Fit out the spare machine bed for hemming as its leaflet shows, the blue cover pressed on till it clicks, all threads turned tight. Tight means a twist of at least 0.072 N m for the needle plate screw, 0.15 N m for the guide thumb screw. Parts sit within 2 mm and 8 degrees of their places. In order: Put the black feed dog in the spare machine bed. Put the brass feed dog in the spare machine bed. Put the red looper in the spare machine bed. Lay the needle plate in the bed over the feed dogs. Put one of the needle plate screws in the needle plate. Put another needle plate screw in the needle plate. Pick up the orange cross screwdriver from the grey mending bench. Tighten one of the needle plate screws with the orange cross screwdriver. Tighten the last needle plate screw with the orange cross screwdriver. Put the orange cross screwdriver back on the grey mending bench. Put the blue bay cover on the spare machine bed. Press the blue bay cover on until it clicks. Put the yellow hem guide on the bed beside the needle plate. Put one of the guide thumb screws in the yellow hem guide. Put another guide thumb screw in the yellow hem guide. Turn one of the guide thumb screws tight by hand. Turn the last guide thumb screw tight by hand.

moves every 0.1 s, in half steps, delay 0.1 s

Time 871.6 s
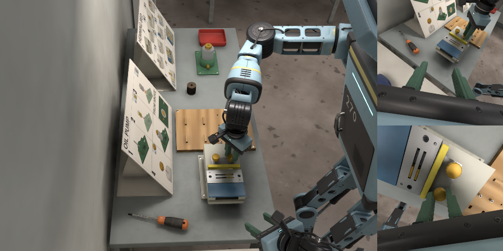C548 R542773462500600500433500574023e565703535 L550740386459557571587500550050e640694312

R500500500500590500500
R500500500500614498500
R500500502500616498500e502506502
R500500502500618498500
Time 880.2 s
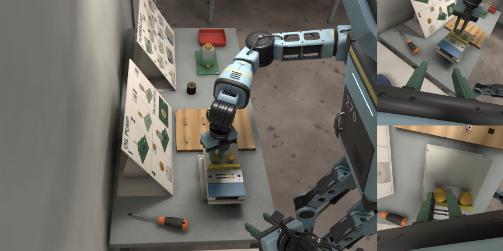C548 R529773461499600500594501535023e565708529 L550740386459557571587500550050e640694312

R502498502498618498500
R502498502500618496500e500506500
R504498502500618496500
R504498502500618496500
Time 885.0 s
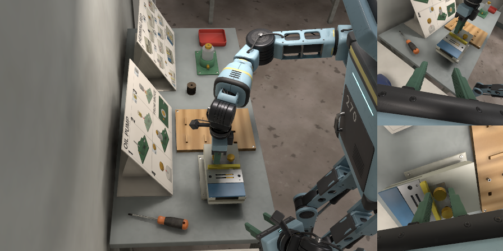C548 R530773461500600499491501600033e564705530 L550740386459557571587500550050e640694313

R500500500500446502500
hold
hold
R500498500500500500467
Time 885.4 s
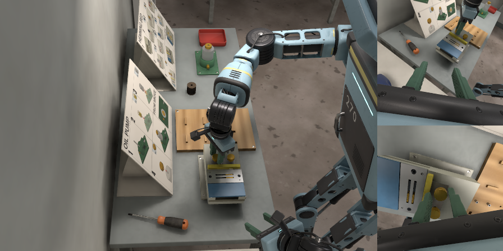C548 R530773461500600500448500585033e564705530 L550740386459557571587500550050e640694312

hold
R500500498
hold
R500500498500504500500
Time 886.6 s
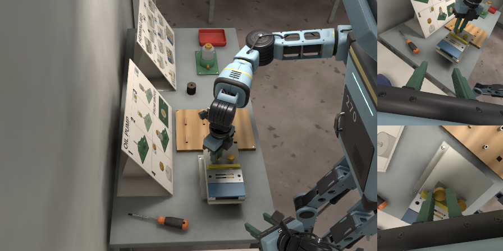C548 R529773461500600500570500572023e564707530 L550740386459557571587500550050e640694312

R500498502500618498500
R502498502500616498500e500504500
R502498502500618498500
R502498504500618496500
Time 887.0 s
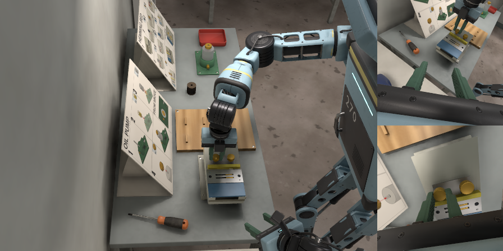C548 R529773460499600499600501491023e565708530 L550740386459557571587500550050e640694312

R504498504500618496500e502506500
R504498502500616496500
R504498502500616496500
R506498502500618496500
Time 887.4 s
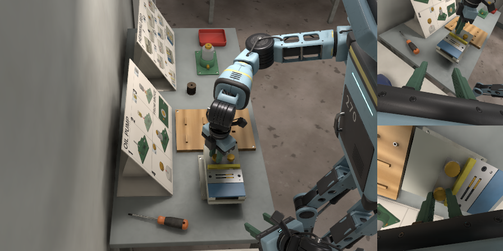C548 R529773461499600500564501424023e565710529 L550740386459557571587500550050e640694312

R506498502498618496500e502508502
R506498502498618496500
R506498500498618496500
R506498500498616496500e502512500
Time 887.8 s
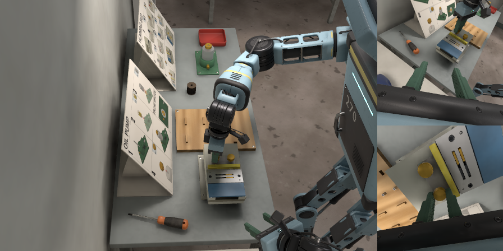C548 R529773461499600500470500405023e566712529 L550740386459557571587500550050e640694313

R506498498498618498500
R504498498498618498500
R504498498498618498500e504512500
R504498498498612498500
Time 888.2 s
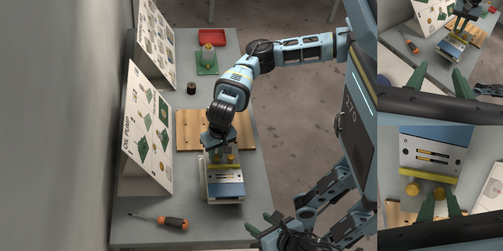C548 R529773461500600500407500463023e567716529 L550740386459557571587500550050e640694313

R502498498498576498500
R502498498500532498500
hold
hold
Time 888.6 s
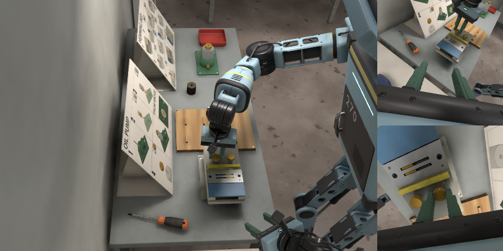C548 R529773461500600500400500509023e567717529 L550740386459557571587500550050e640694313

R502498496498498500510
hold
R500500500
hold
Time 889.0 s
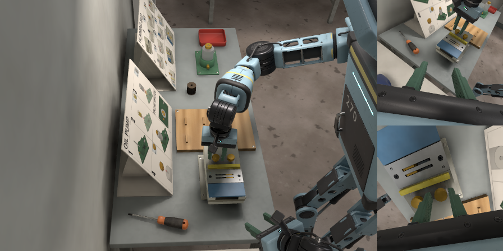C548 R530772461500600499400500508033e567717529 L550740386459557571587500550050e640694313

R500500502500498498500
R500500500502460500500
R500500500502412502500
R500500500500388502500e494482504
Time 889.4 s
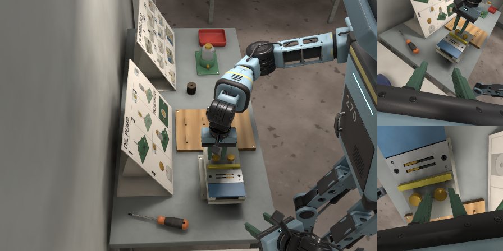C548 R529773461500600500401500487033e567717529 L550740386459557571587500550050e640694313

R500500500500384500500
R500500500500384500500
R500500500500380502500e496486502
R500500500500380502500
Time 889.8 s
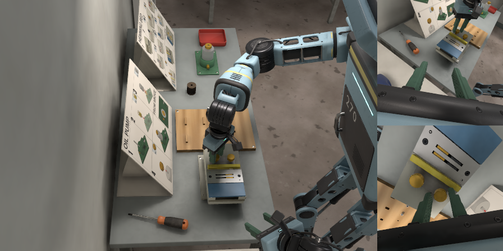C548 R529773461500600500447500415033e566714529 L550740386459557571587500550050e640694313

R500498500500384502500
R500500500500384500500e498486500
R500500500500382500500
R500500500500382502500
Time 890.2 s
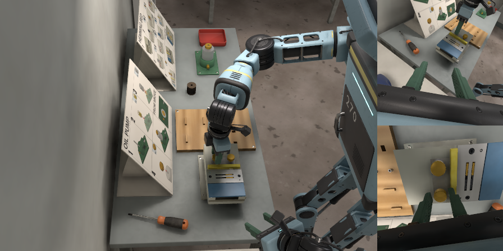C548 R529773461500600500533500406033e565711530 L550740386459557571587500550050e640694312

R502502500500382502500
R500500500500384502500e496486500
R500500500500384502500
R500500500500382502500
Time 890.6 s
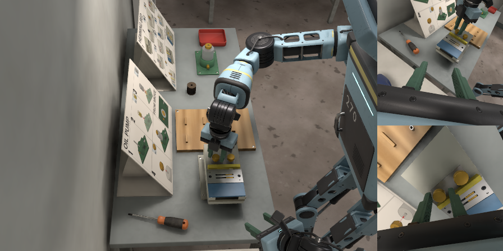C548 R529773461500600500594500467033e565709530 L550740386459557571587500550050e640694313

R500500500502384502500
R500500500500382502500e498488498
R500500500500382502500
R500500500500382502500
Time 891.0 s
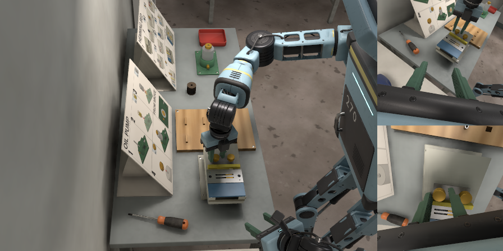C548 R529773461500600500585500552033e565707530 L550740386459557571587500550050e640694313

R500500500500384502500
R500500500500382502500e498488498
R500500500500382502500
R500500498500384502500
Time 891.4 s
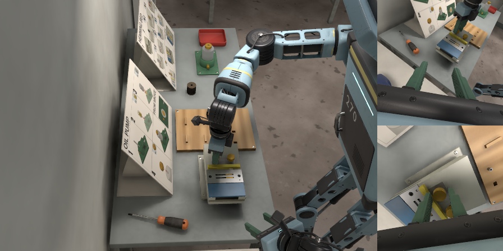C548 R529773461500600500513501599033e564706530 L550740386459557571587500550050e640694313

R500502500500386500500
R500500500500422500500
R500500500500468500500
hold
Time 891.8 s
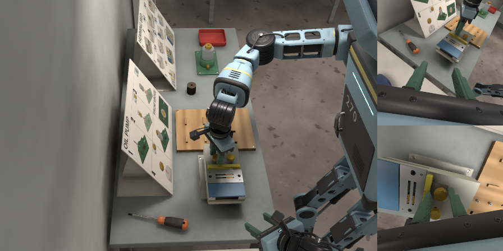C548 R529773461500600500448501586033e564705529 L550740386459557571587500550050e640694313

hold
R500500500500502500467
hold
hold
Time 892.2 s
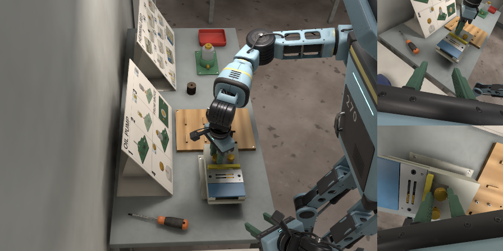C548 R529773461500600500448500585024e564705529 L550740386459557571587500550050e640694313

hold
R502500498500502500500
R502500498500540500500e498494500
R502500498500586500500
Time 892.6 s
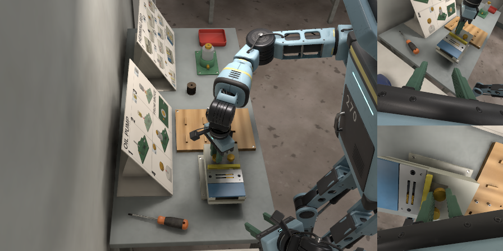C548 R529773461500600500452500588023e564705529 L550740386459557571587500550050e640694313

R502498498500612498500
R500498498500618498500
R500498500500618498500e500502500
R500498500500618498500
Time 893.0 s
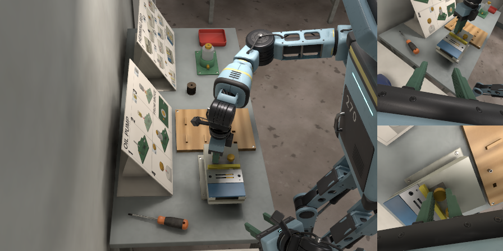C548 R529773461500600500532500595023e564706529 L550740386459557571587500550050e640694312

R500498500500618498500
R502498500500618498500e502504500
R502498502500618498500
R502498502500616498500
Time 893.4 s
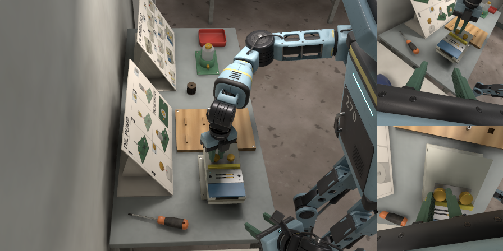C548 R529773461499600500594501535023e565707529 L550740386459557571587500550050e640694312

R502498502500618498500
R502498502500620496500e500504500
R504498502498618496500
R504498502500618496500
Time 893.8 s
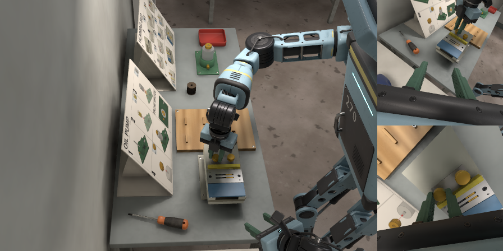C548 R529773461499600500586501449023e565709529 L550740386459557571587500550050e640694313

R504498502500618496500
R504498502500618496500e502506500
R504498500498618496500
R504498500498616498500
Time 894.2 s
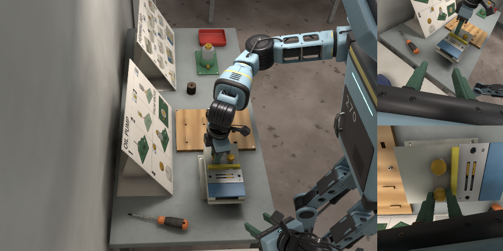C548 R529773461499600501514501401023e565711529 L550740386459557571587500550050e640694312

R504498500498616498500
R504498500498616498500e502510502
R504498500498618498500
R504498498498618498500
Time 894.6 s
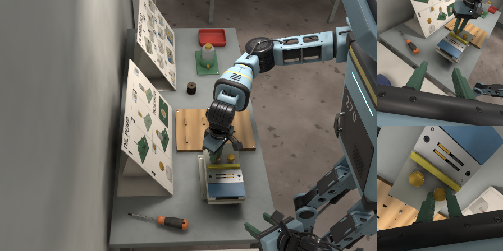C548 R529773461500600501432500426023e566714529 L550740386459557571587500550050e640694313

R504498498498618498500e504512500
R502498498498614498500
R502498498498576498500
R502498498498530498500
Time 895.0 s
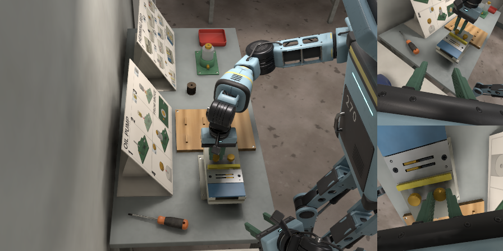C548 R529773461500600500400500502023e567717529 L550740386459557571587500550050e640694313

hold
R502498498500500500500
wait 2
R502498498500500500510
hold
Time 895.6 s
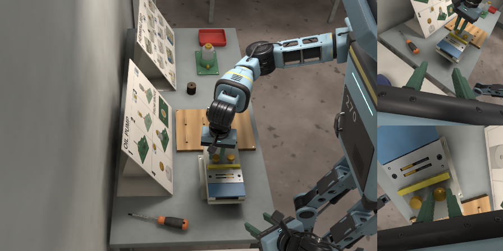C548 R529773461500600500400500508023e567717529 L550740386459557571587500550050e640694313

hold
hold
R498500502500496500500
R500500500500460500500
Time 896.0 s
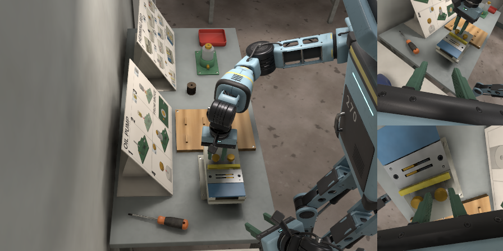C548 R530773461500600500400500508033e567717529 L550740386459557571587500550050e640694312

R500500500500414500500e496486502
R500500500500388500500
R498500500500384502500
R500500500500382502500e496484502
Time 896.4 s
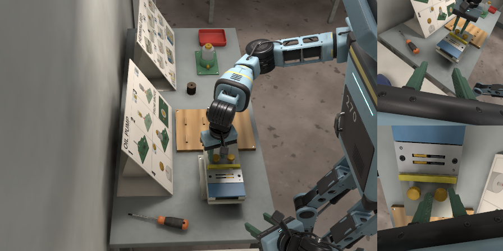C548 R529773461500600500410500456033e566715529 L550740386459557571587500550050e640694313

R502500500500382502500
R500500500500382502500
R500500500500384500500e498486500
R500500500500384500500
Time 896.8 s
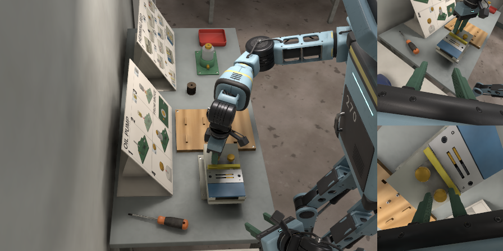C548 R530773461500600500479500402033e566713530 L550740386459557571587500550050e640694313

R500500500500382502500
R500502500500382502500
R500498500500384502500e496486500
R500500500500384502500
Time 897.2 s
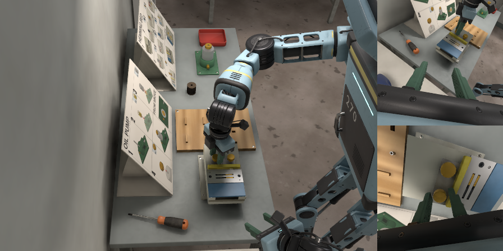C548 R529773461500600500562500422033e565711530 L550740386459557571587500550050e640694313

R500500500500384502500
R500500500500384502500e498488498
R500500500500382502500
R500500500500382502500
